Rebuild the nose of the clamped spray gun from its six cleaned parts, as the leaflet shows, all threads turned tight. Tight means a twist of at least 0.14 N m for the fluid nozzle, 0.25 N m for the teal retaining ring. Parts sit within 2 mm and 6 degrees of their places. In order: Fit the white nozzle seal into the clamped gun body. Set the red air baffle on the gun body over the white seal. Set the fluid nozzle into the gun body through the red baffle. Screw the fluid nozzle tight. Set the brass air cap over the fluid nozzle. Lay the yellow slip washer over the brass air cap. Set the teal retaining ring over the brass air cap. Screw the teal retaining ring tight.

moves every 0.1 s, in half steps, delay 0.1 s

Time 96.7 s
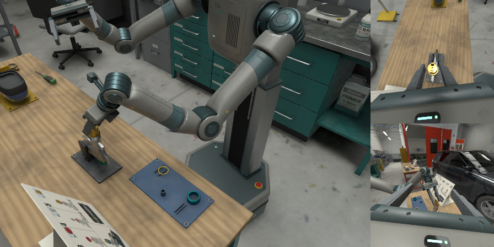C541 R411609486537519409408515465128e429659585 L421671439450582529550500587046e520666441

L552460497500490500500
L579488493500486500506
L605522489500484500500
L619548489500482500500
L623566489500480500500
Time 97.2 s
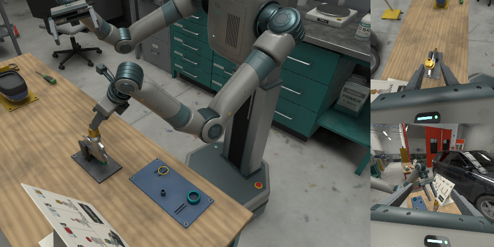C541 R411609486538519409408515465128e429659585 L430665438448582525544500590052e523669440

L620578490501480498500
L618586491501480498500e615588518
L614592489501480498500e619584522
L611596490501480498500e623580528
L605598489500480500500e626574536
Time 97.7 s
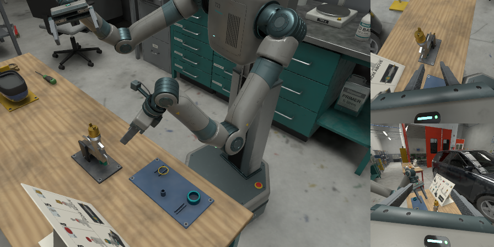C541 R411609486537519409408515465128e429659584 L453680436445582518531500595052e545688443

L602602492500480500500
L594606491500480500500
L586608492501480498500
L569602493501482498500
L551590494500484500500
